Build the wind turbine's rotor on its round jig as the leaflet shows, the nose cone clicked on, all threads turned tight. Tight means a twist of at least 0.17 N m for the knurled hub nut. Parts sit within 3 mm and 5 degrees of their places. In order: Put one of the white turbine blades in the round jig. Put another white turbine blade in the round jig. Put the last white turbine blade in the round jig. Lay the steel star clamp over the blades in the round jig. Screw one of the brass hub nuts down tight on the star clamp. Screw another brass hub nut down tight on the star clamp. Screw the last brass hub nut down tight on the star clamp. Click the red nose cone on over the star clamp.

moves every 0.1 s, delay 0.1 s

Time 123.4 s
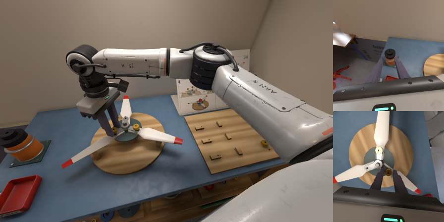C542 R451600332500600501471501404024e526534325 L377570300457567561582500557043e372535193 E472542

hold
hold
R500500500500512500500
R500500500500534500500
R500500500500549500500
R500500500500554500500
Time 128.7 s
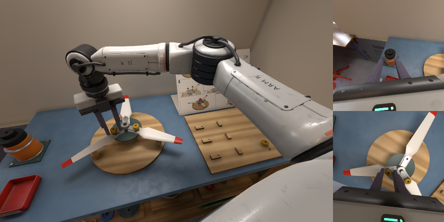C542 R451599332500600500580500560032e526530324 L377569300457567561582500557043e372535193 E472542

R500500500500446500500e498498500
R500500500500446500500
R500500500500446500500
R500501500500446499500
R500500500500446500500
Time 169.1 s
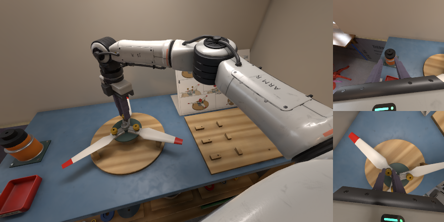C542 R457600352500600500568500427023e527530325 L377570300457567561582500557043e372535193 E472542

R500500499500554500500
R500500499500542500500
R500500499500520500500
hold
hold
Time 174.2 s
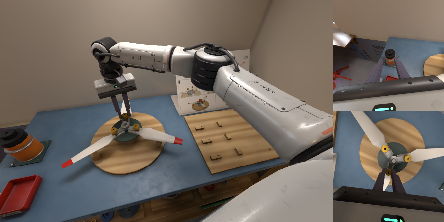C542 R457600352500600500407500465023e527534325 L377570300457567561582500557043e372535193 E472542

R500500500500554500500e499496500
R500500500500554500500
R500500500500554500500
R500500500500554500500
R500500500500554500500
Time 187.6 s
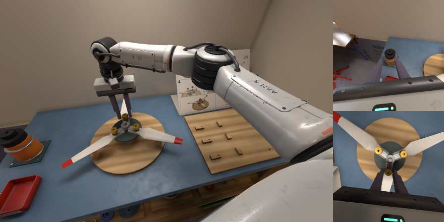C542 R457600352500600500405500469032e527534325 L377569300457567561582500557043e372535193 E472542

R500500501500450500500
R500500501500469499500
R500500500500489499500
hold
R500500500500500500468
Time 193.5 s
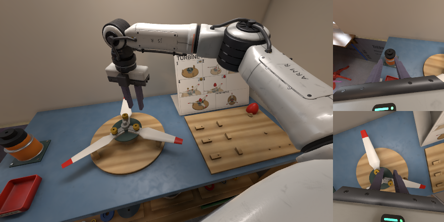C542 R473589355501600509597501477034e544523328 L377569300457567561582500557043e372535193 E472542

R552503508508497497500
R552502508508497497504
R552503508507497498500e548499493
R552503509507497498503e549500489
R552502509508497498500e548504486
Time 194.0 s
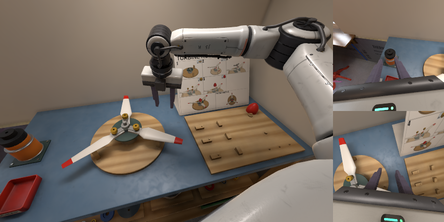C542 R502591359504597524598501483050e573523327 L377569300457567561582500557043e372535193 E472542

R551502508508497498504e547508483
R551502508507497498500e547509479
R552503508507497498504e546512475
R551502509508497499500e544513471
R551501509508497499504
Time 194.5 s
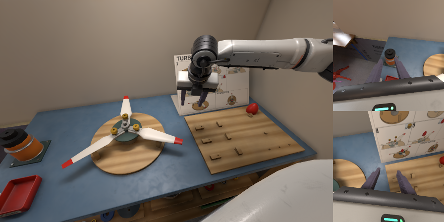C542 R531592364504592539599500489061e600528316 L377570300457567561582500557043e372535193 E472542

R551502508508497499500
R551502508508497499503
R552502509508497499500
R552502508508497499504
R551502508508497499500
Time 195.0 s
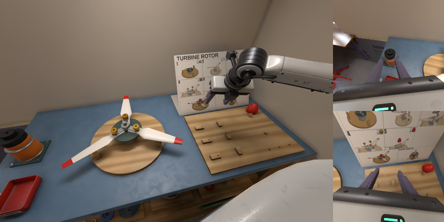C542 R559593369502585553600501495068e622538294 L377570300457567561582500557043e372535193 E472542

R551501508508497499504e518520453
R551502508508497500500
R549503508508497500500
R547505508508498500500
R544507507508498500503e503510467
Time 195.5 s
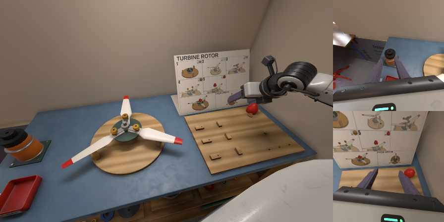C542 R587594373499576565600500502076e632548268 L377570300457567561582500557043e372535193 E472542

R542509506507497500500e501511471
R539511506507497500500e500508477
R536512506507498500500e500505481
R529511505505499500500e500503487
R520508503504499500500e499503494
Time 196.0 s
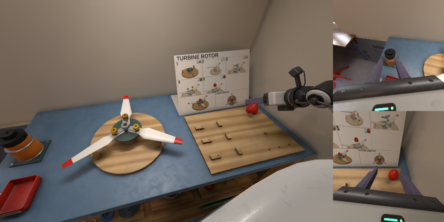C542 R610599377495566575600500507079e633553253 L377570300457567561582500557043e372535193 E472542

R511505501
R504502500
hold
R500500501
hold
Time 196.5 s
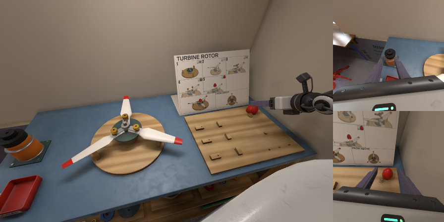C542 R615602377494563577600500508079e633553251 L377570300457567561582500557043e372535193 E472542

R500503502
R500508504
R499513507
R499518510
R499520511
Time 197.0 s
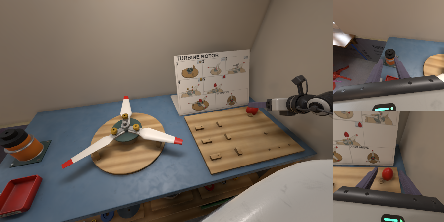C542 R615606380494563577600500508079e633553254 L377570300457567561582500557043e372535193 E472542

R499519510
R500516509
R500512507
R499508504
R500504501
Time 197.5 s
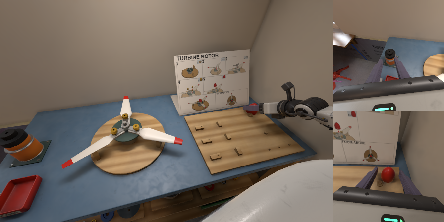C542 R615615385494563577600500508079e632553261 L377570300457567561582500557043e372535193 E472542

hold
hold
R500500500500500500460
R500500500500500500460
R500500500500500500460
R500500500500500500460
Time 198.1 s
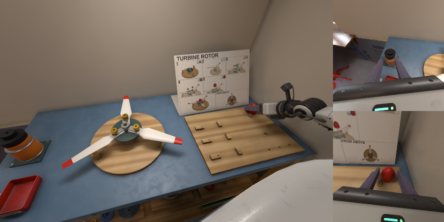C542 R615616385494563577600500508054e632553261 L377570300457567561582500557043e372535193 E472542

R500500500500500500490
R500500500500500500490
R500500500500500500490
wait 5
R500494500e500502498
R500485500e500501497
R499471500e501497495
R496461499500499500500e501496496
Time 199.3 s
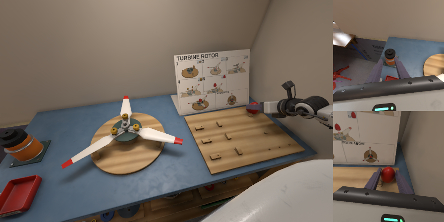C542 R615612385494563577600500508052e632554261 L377570300457567561582500557043e372535193 E472542

R485459497500496500500
R471461494500493500500
R459473491500490500500
R450485490500488501500e500500502
R446491489500487501500e499501506
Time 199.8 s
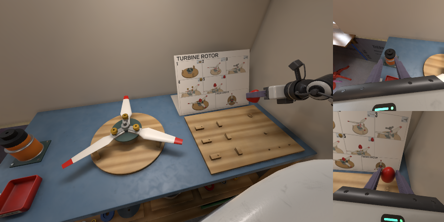C542 R603593382487564576598500517052e633551259 L377570300457567561582500557043e372535193 E472542

R445493489500487500500e500499507
R445494488500487500500e499498511
R446495487500487501500
R446495488500487501500
R446494488500487500500
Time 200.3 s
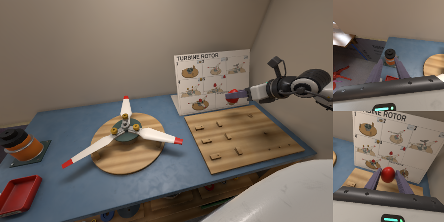C542 R573589376469563571591500540052e632550263 L377570300457567561582500557043e372535193 E472542

R446493487500487500500
R447494487500487500500e495494524
R447495487500487500500e493495527
R446494487500487501500
R446494487500487501500
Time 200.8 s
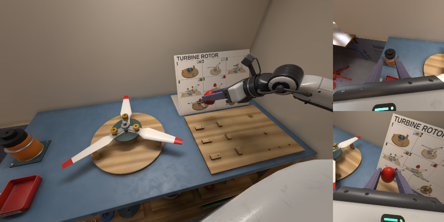C542 R544586369453564561579500561052e630546276 L377570300457567561582500557043e372535193 E472542

R447494487500487500500
R447494486500487500500
R447494486500487501500
R447493486500487501500
R448494487500487500500
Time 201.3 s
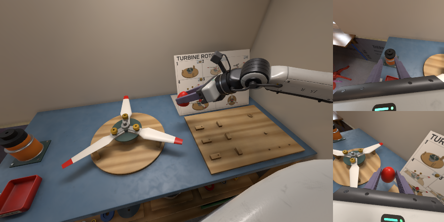C542 R514582362439563548561500579052e622538295 L377570300457567561582500557043e372535193 E472542

R449496487500488500500e471483533
R451498487500488500500e470483530
R454500488501489500500e469487527
R456504488500489501500e469492524
R459507489500490501500e470493521
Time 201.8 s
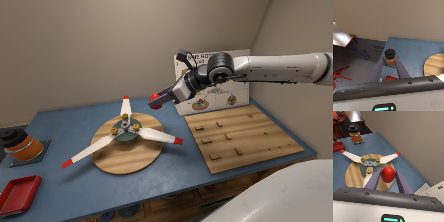C542 R486581354430564532542500591052e605530313 L377570300457567561582500557043e372535193 E472542

R464508490500491500500e472495518
R473507492500493500500
R483504495500495501500
R493502498
R498500500
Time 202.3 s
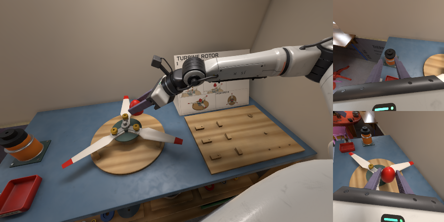C542 R469585350426563521527500596052e592528322 L377570300457567561582500557043e372535193 E472542

hold
hold
R496500496
R490500491500500499500
R483501486
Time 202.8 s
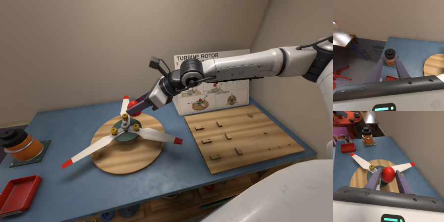C542 R467585348425563521527500596052e591528322 L377570300457567561582500557043e372535193 E472542

R478502483
R481506484
R487509488
R493510494
R498510498
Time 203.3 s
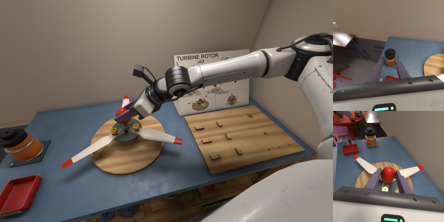C542 R458588341426564521527500596052e582529326 L377570300457567561582500557043e372535193 E472542

R500510500
R501510501e497502501
R501510500
R500510500
R500507500
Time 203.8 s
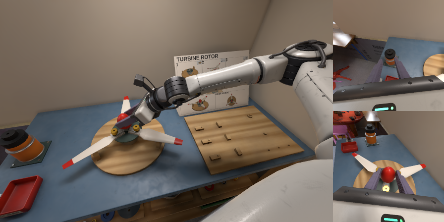C542 R458594341426564521527500596052e581533327 L377571300457567561582500557043e372535193 E472542

hold
R500502500500500499500
hold
hold
R500504500
R500507500
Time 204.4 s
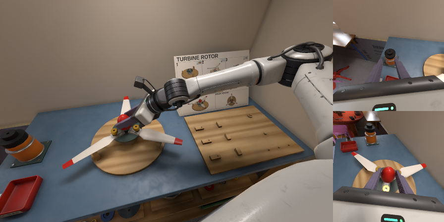C542 R457595341426564521527500596052e580534327 L377571300457567561582500557043e372535193 E472542

R500510500
R500513500
R500516500
R500519500
R500522500
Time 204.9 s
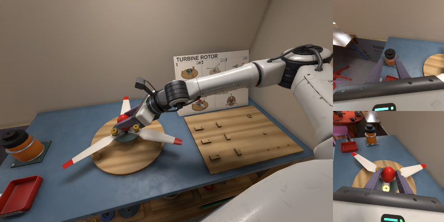C542 R457595342424562521527499596052e581535327 L377570300457567561582500557043e372535193 E472542

R500524500
hold
hold
R500519500
R500515500
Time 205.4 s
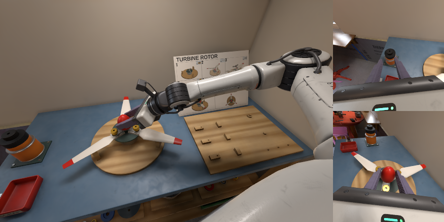C542 R457596342424561522526498596052e581537327 L377570300457567561582500557043e372535193 E472542

R500510500
R500505500
R500501500
R500498500e497491500
R500497500e497493500
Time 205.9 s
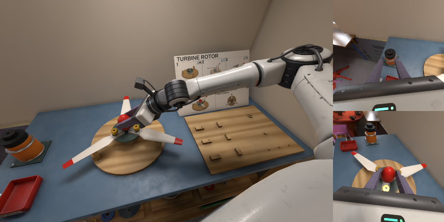C542 R458596341426563521526499596052e581535327 L377570300457567561582500557043e372535193 E472542

hold
hold
hold
R500497500499500501512
hold
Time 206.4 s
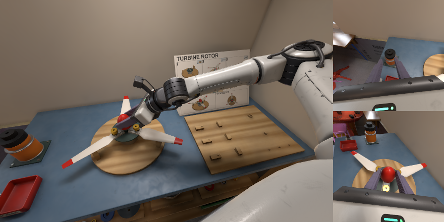C542 R458595341426564521526499596052e580533327 L377570300457567561582500557043e372535193 E472542

hold
hold
R501501499
R503496499
R506488498
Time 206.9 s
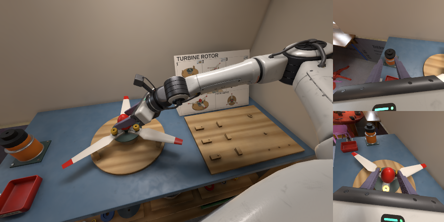C542 R458594341426564520526500596064e580532327 L377570300457567561582500557043e372535193 E472542

R512476496
R517465495
R524460494
R528460492
R529462491e529490481
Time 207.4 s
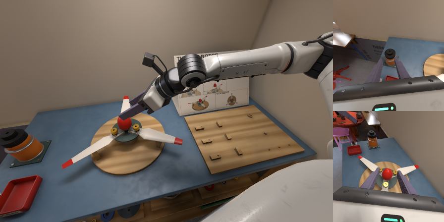C542 R467577339426564521527500596064e590526322 L377570300457567561582500557043e372535193 E472542

R526466492e525493482
R519476494e518495486
R511486497e511498492
R505494499e504500497
hold
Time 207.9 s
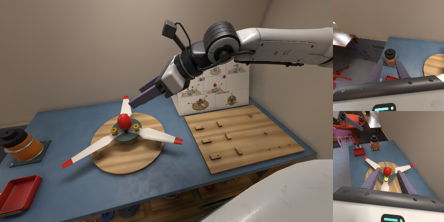C542 R478563335426564520527500596064e602523314 L377570300457567561582500557043e372535193 E472542

hold
hold
hold
hold
hold
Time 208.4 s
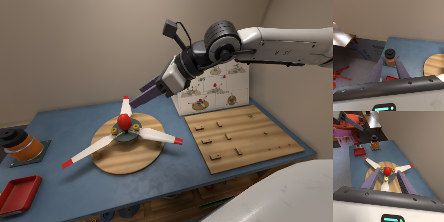C542 R478563335426564520526500596064e603523314 L377570300457567561582500557043e372535193 E472542

hold
hold
hold
hold
hold
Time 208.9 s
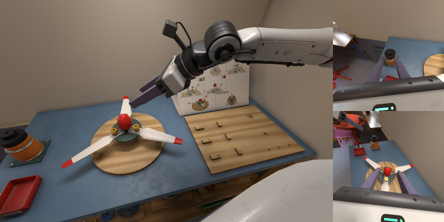C542 R478563335426564520526500596064e603523314 L377570300457567561582500557043e372535193 E472542

done
